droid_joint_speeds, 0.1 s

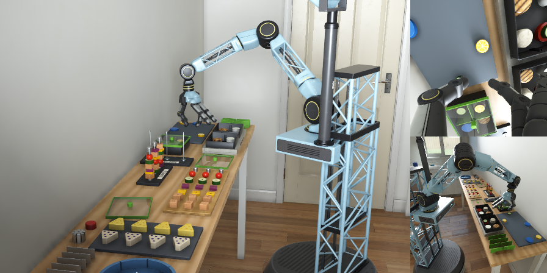R joints 17 46 52 93 -37 66 -144, 714 209 981, -9 -2 -100, -98 -17 9, 42, tips 0 -34 176, 30 125 157, 0 32 178, -30 125 157. Torso joints 477. Base. Camera -1100 2314 1688, 61 -75 -27, -77 -63 0

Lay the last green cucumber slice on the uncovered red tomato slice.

[-0.29, 0.32, -0.05, -0.37, -0.27, 0.00, -0.37, 0.72, 0.000, 0.000, 0.000, 0.000, 0.000, 0.000, 0.000, 0.000, 0.000, 0.000, 0.000, 0.000, 0.000, 0.000, 0.000, 0.00]
